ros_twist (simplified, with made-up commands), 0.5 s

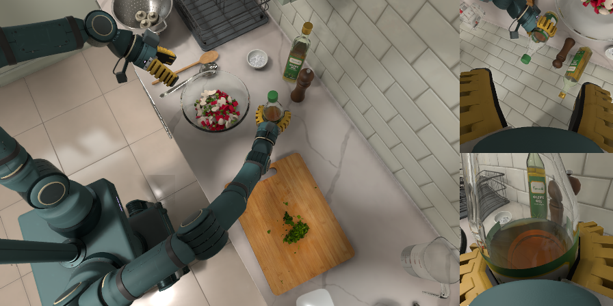R 791 121 138, 72 69 -4, 69 -71 14, 61. L 519 261 379, 63 -46 -63, 24 88 -41, 74. Camera 442 -224 1087, 15 28 -95, 89 -45 1

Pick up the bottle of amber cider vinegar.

right_twist: {linear: {x: -0.051, y: -0.019, z: -0.012}, angular: {x: -0.16, y: -0.18, z: 0.08}}
right_gripper: {position: 0.052}
left_twist: {linear: {x: 0.133, y: -0.087, z: -0.062}, angular: {x: 1.26, y: -0.48, z: -1.34}}
left_gripper: {position: 0.071}
